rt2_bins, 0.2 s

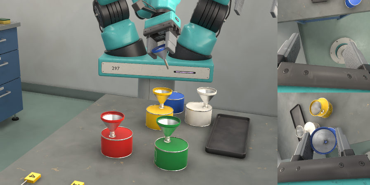R 609 47 169, 70 3 -72, -35 -85 -38, 48. L 506 309 278, 44 -21 -88, -47 -88 -3, 94. Camera 1622 102 382, -94 -11 -32, -12 99 3

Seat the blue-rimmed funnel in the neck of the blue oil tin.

0 113 136 120 88 120 163 151 128 128 128 128 128 128 0
